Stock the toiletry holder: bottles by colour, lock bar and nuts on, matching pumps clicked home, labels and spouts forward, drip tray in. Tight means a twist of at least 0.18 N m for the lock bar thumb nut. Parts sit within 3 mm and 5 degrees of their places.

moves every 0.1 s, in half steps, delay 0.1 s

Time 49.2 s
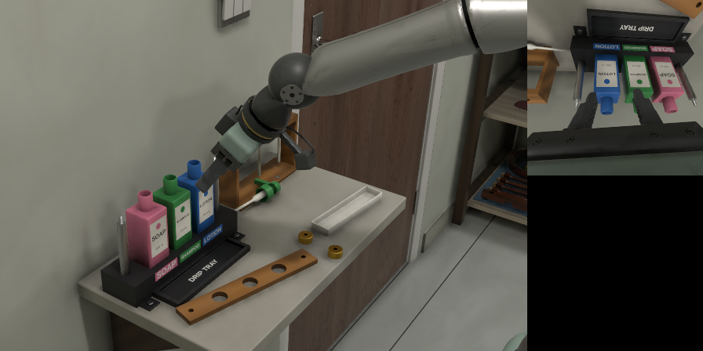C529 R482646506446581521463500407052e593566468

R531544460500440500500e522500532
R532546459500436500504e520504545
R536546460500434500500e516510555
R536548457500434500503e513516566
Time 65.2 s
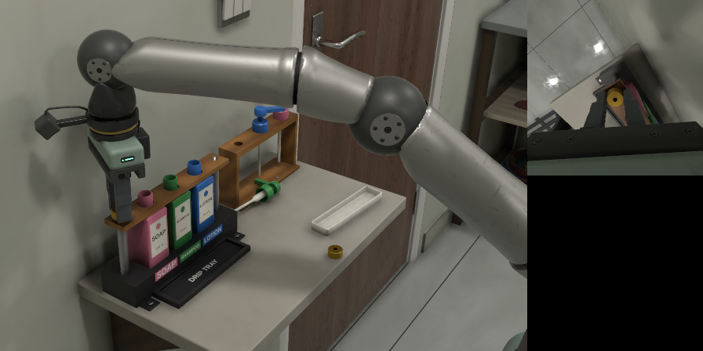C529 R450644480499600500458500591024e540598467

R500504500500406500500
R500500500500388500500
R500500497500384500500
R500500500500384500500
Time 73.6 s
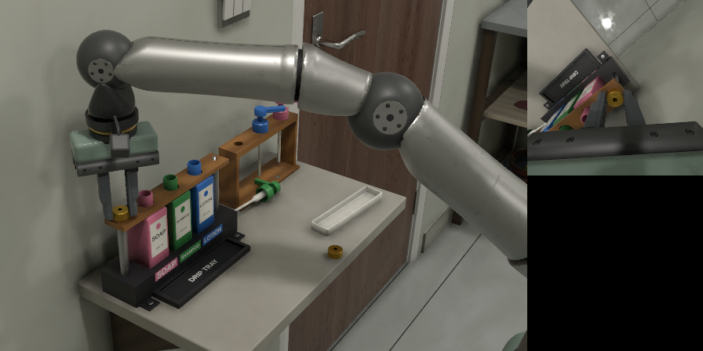C529 R450644480500600500403500475024e540599473

R500500500500616500500
R500500500500616500500
R500500500500616500500
R500500500500608500500
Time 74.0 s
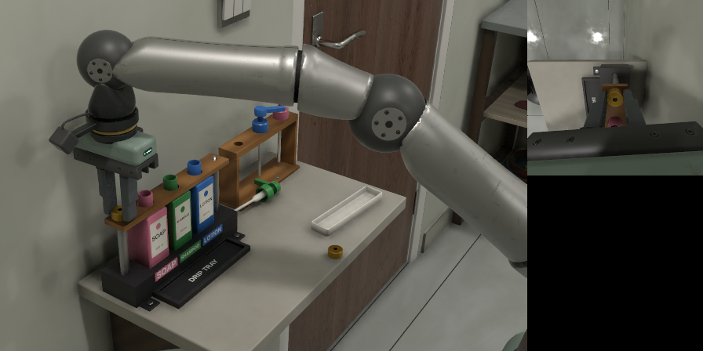C529 R450644480499600500419500559024e540598469

R500500500500566500500
R500500500500514500510
R500500500500456500500
R501500501500408500500e502502518
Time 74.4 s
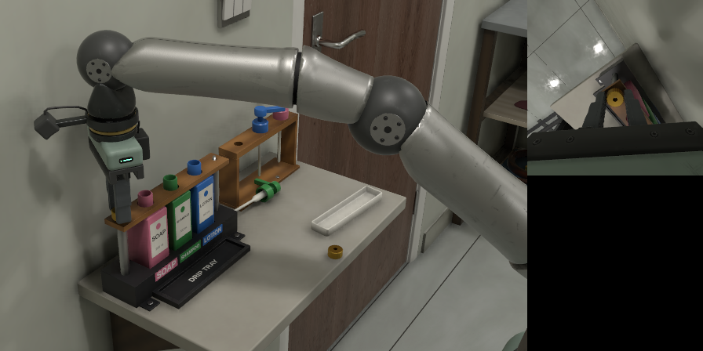C529 R450644480499600500458500591026e539598468

R501500501500388500500
R500500500500384500500
R500500497500384500500
R500500500500384500500
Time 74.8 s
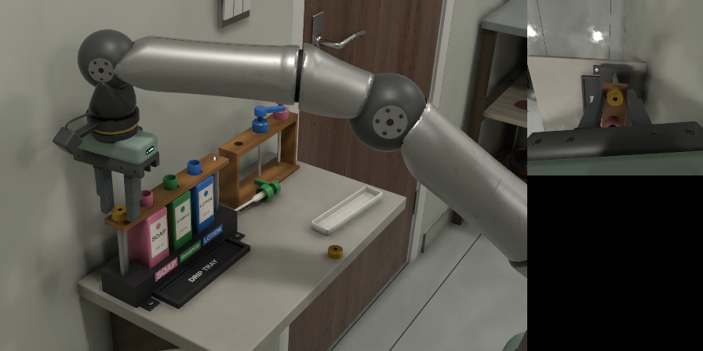C529 R450644480499600500406499534034e540598471

R500500500501384499500
R500502500501386501500
R500500500500386500500
R501498501500384500500
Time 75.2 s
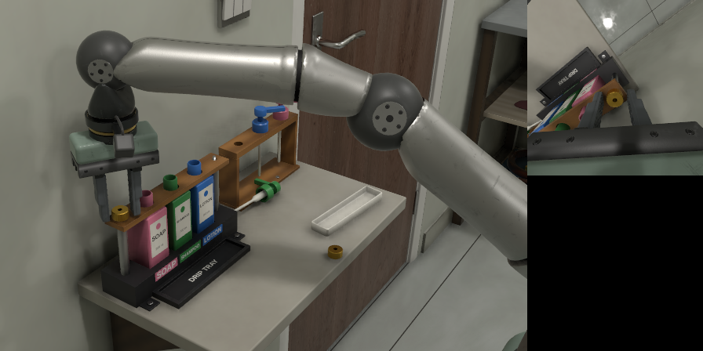C529 R450645480499600500414499450034e540599473

R499502501500384500500
R501498501501384501500e499504518
R499500499503384500500
R500502500501384499500
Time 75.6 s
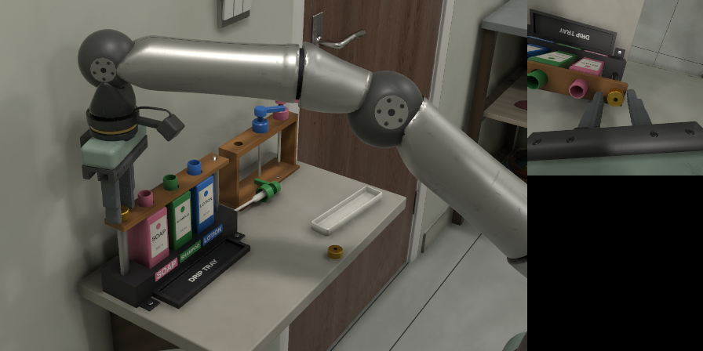C529 R451644480499600500484500401034e540600476

R500502500500384500500
R500500500500384500500
R500498500500384500500
R500500500500384500500
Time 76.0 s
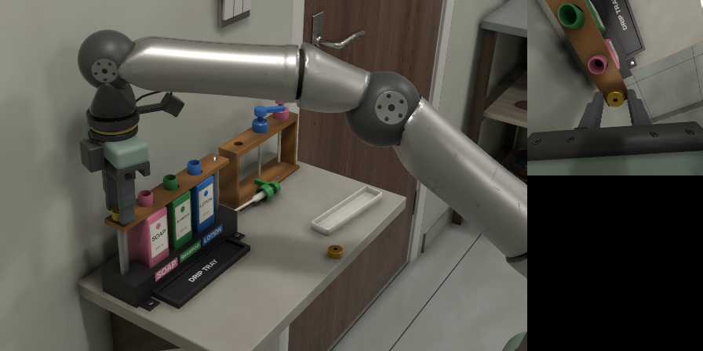C529 R451644480499600500566500425034e540601479

R501500501500386500500
R499500499501392501500
R500500500501432501500
hold
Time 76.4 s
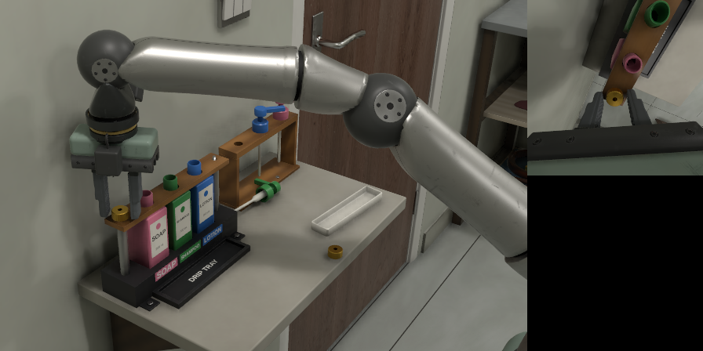C529 R450645480499600500600501500034e540602481

R500500500
R499500499500500500500
hold
R500500500500508500484
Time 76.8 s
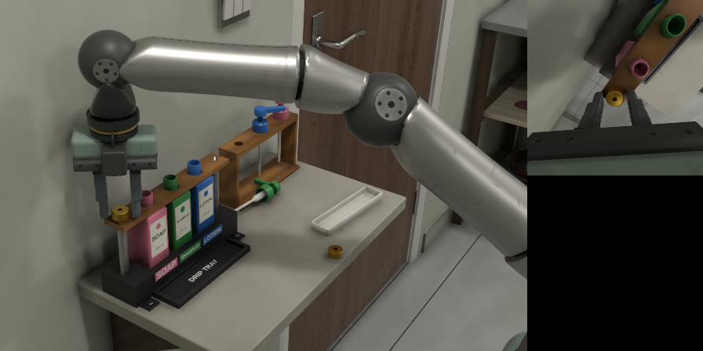C529 R450644480499600500599501511034e540602481

R500500500500550500500e499502501
R500500500499592499500
R501500501499612499500
R500500500500616500500
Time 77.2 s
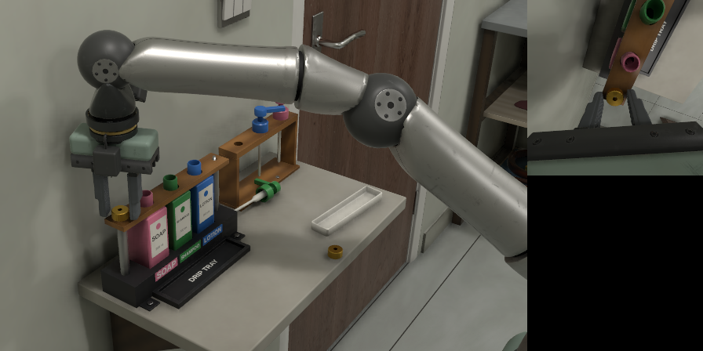C529 R450645480500600500597500475034e540603481

R500500500500616500500
R500500500500616500500
R500500500500616500492
R500500500500616500500
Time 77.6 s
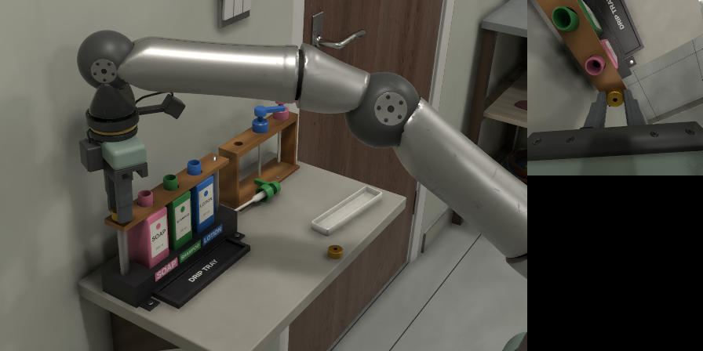C529 R450645480500600500542500409024e540601478

R500500500500616500500
R500500500500616500500
R500500500500614500500
R500500500499614501500e501496496
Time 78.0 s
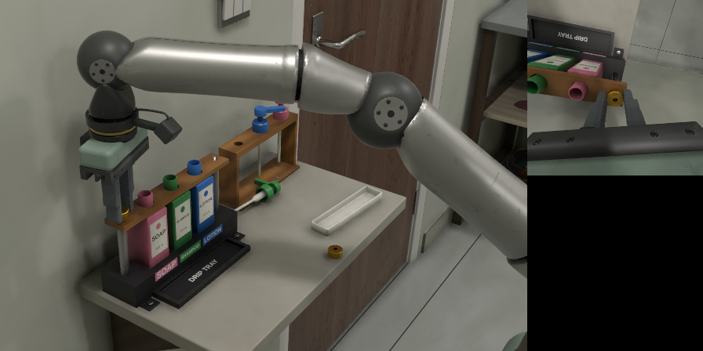C529 R450645480500600500457500410024e540600475

R500500500499616501500
R500500500499616501500
R500500500499616501500
R500500500499616501500
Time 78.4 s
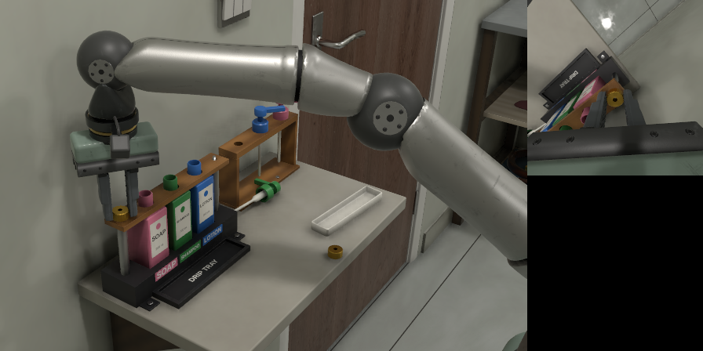C529 R450645480500600500403500475024e540599473

R500500500500616500500
R500500500500616500500
R500500500500616500500
R500500500500608500500
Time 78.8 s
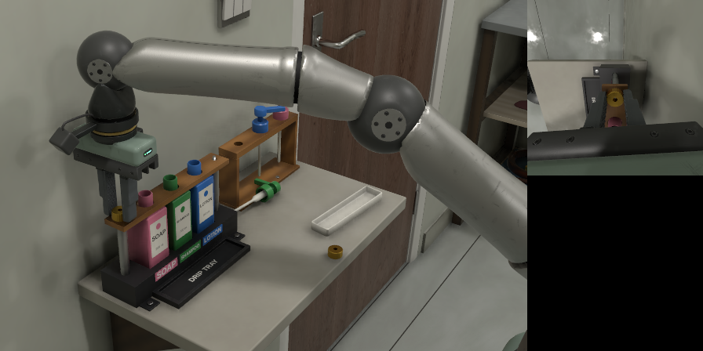C529 R450645480500600500419500559024e540598470

R500500500500566500500
R500500500500516500510
R500500500500456500500
R500500500500408500500
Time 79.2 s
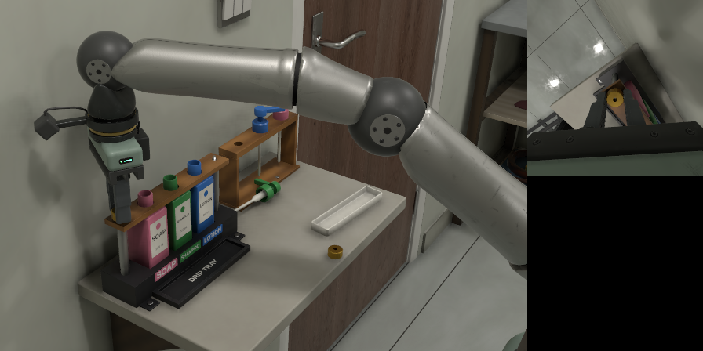C529 R450645480500600500457500590026e539598468

R500500500500388500500e503500520
R500500500500384500500
R501500501500384500500
R501502499500384500500
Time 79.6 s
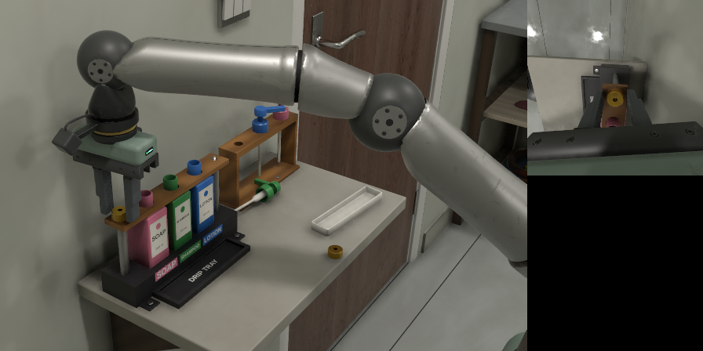C529 R450645480499600500406499535034e540598471

R500500500500384500500
R500500500500384500500
R500500500500384500500
R500500500501386501500
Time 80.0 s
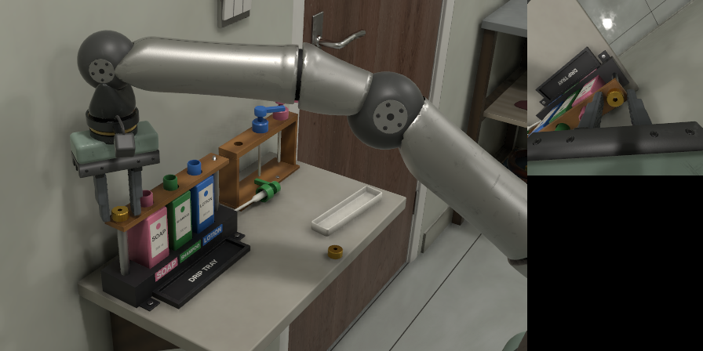C529 R450645480500600499414499449034e540599474

R500500500501386501500
R500498500501384499500
R500500500501384499500
R500502500500384500500e499508518
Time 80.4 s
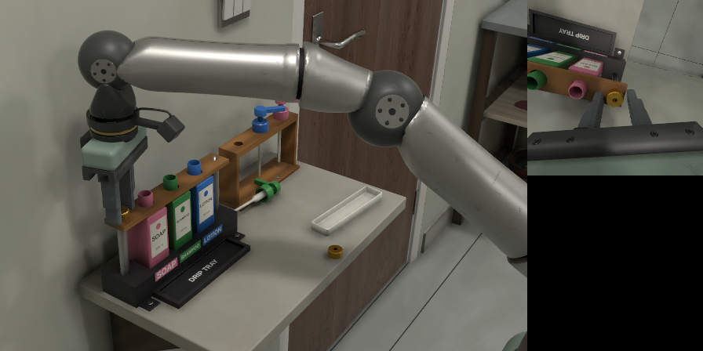C529 R451645480500600500484500401034e540600476

R500500500500384500500
R499500501500384500500
R500500497501386501500
R501500501501386501500
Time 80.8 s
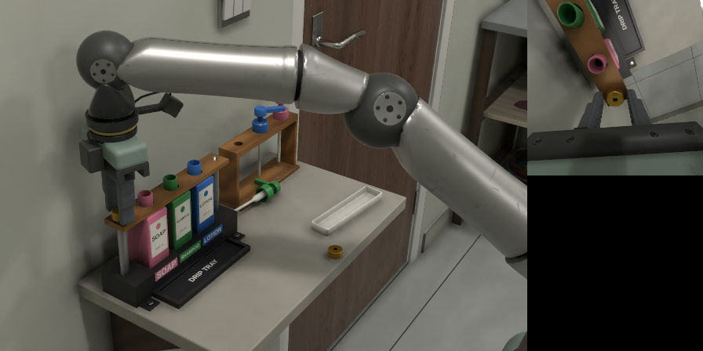C529 R450645480500600500557500418034e540602479

R500500500500384500500
R499500499500392500500
R500500500500434500500
R501500501500484500483
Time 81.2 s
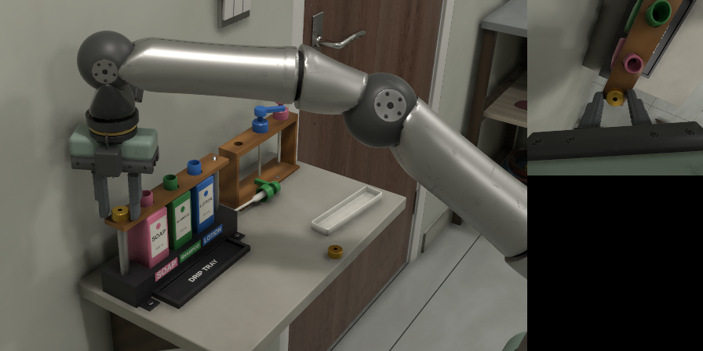C529 R450645480499600500600501491034e540602481

R500500500500544500500
R500500500500594500500e500498494
R500500500500614500500
R500500500500616500500
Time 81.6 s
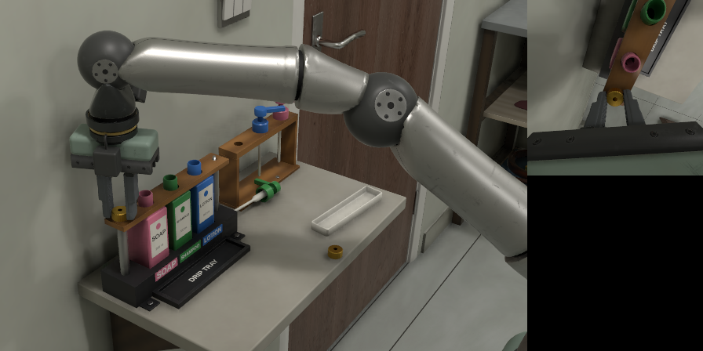C529 R450645480499600500597501475023e540602481

R500500500500616500500
R500500500499616499500
R501500501499616499500
R501500499500616500500
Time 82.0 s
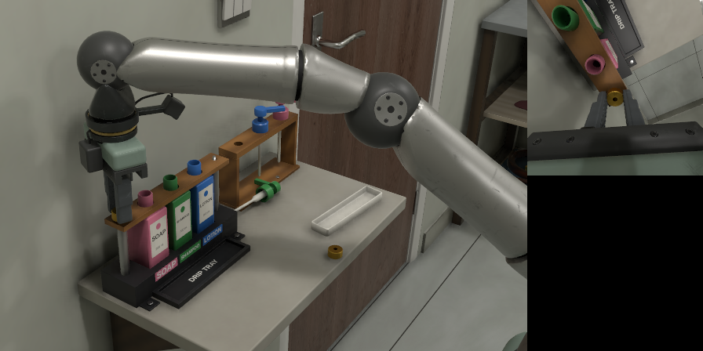C529 R450645480499600500542500409023e540601478

R501500499500616500500
R501500499500616500500
R501500499499616501500e500494497
R501500499499616501500
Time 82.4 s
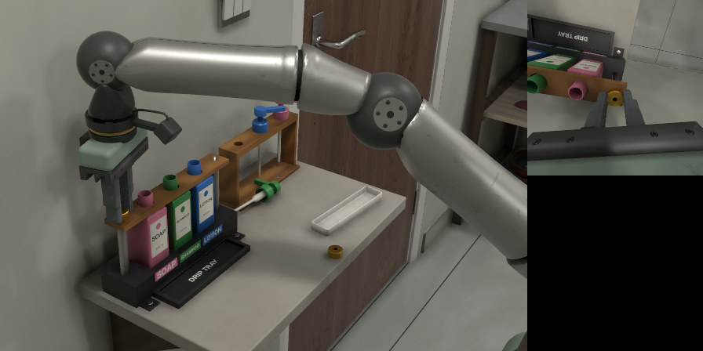C529 R450645480500600500457500410022e540600475

R501500499497616500500
R501500499497616500500
R501500499500616500500
R501500499500616500500
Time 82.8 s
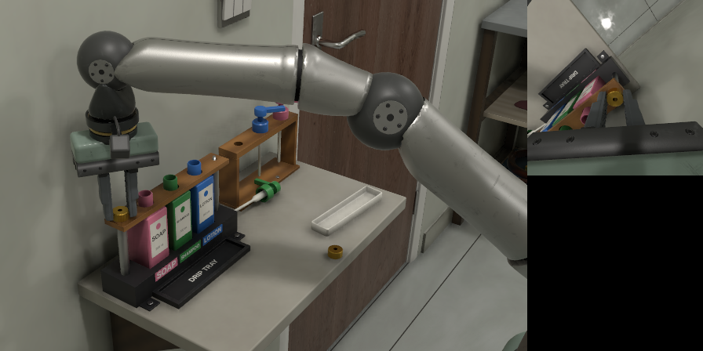C529 R450645480500600500403500476023e540599473

R501500499500614500500
R501500499500614500500
R501500499499616501500
R500500500499608501500
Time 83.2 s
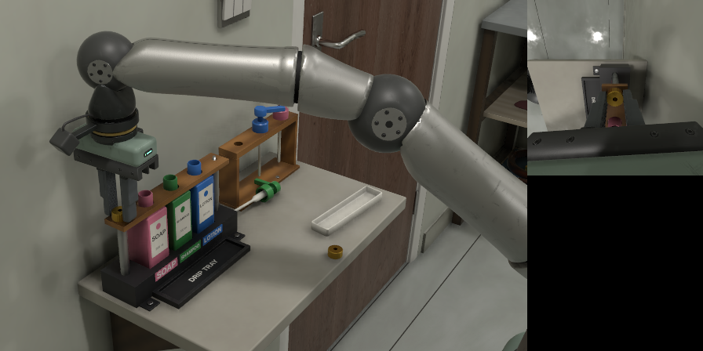C529 R450645480500600500413500549022e540598470

R500500500500568500500
hold
hold
R500500500500500500500
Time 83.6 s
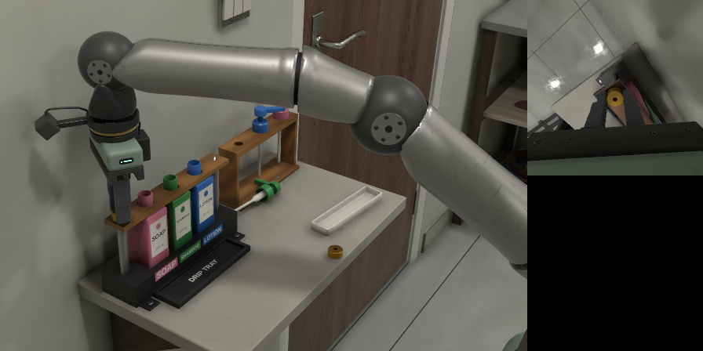C529 R451645480499600500459500591022e540598468

R500500500500492500511
R500500500500452500500
R500500500500408500500
R500500500500388500500
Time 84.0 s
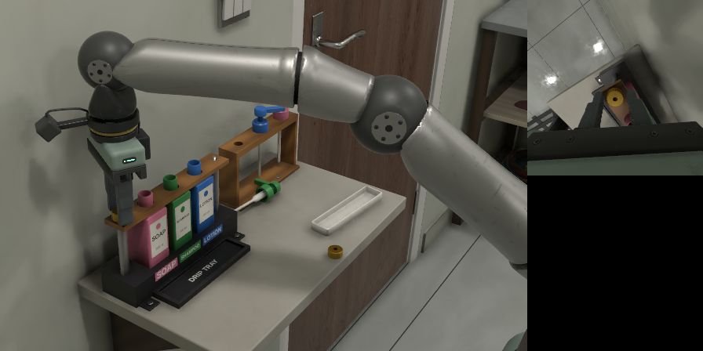C529 R451645480499600500446500584033e540598468

R500500500500384500500e500504520
R500500500501384499500
R500500500501384499500
R500502497500384500500
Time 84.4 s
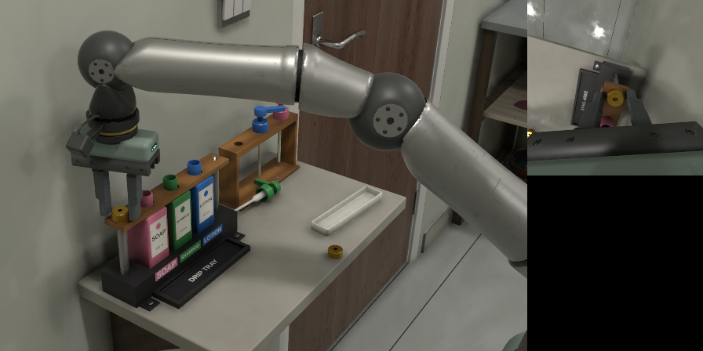C529 R451645480500600500401500513033e540599472

R501500501500384500500
R500498500500384500500
R499500499500384500500
R499500501500384500500
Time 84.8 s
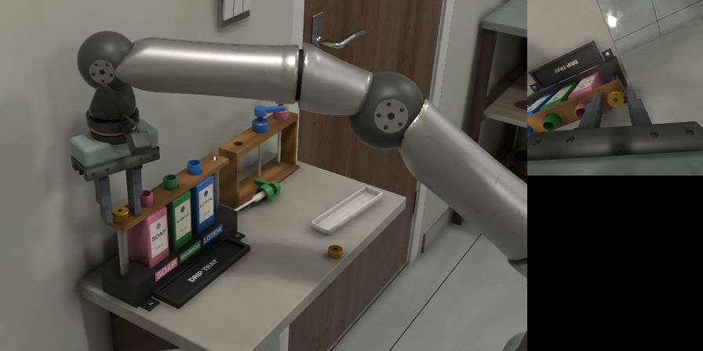C529 R451645480500600500427500432033e540599474

R500500500500384500500
R500500500500386500500e503506517
R501500501501386501500
R500500500501384501500
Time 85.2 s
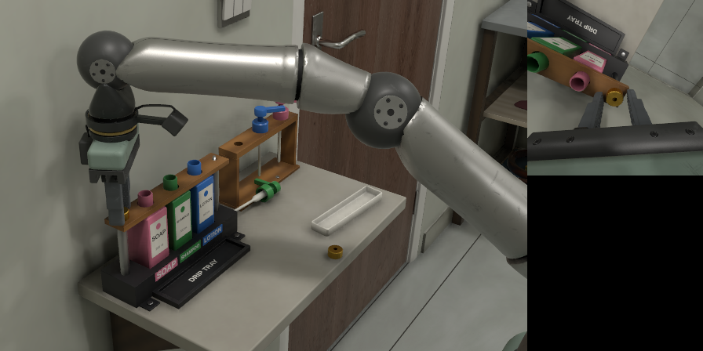C529 R450645480500600500495500400033e540600477

R501500499501384499500
R500500500501384499500
R499500501500384500500
R500500500500384500500
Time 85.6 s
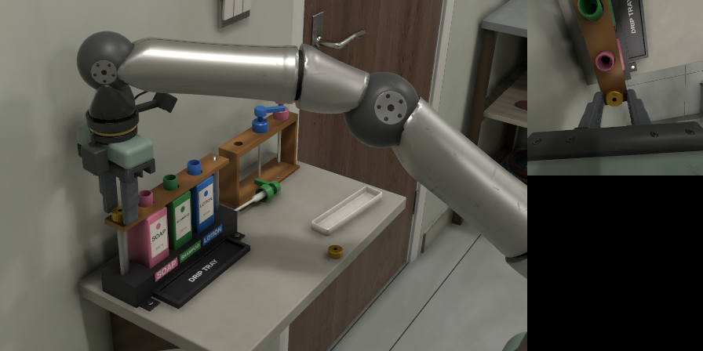C529 R451645480500600500581500441033e540601479

R500502500500394500500
R500500500500434500500e500506511
R500500500500484500482
R500500500500544500500
